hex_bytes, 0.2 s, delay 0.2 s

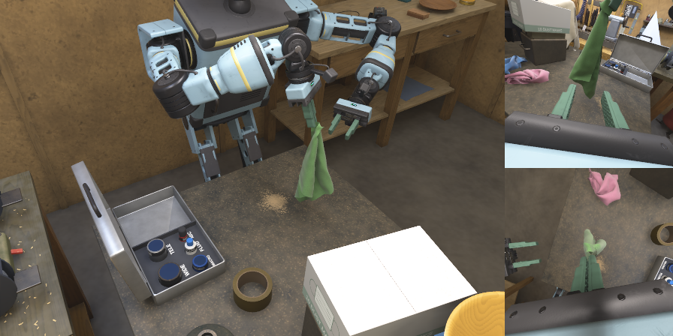R 153 593 886, 27 95 -13, -45 1 -89, 2. L 266 726 1025, -52 22 -83, -85 1 53, 44. Base. Camera 930, 0 65 76, 100 0 0

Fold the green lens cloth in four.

8177F28077837FA949F947D68418728B87FF7F5997800800800
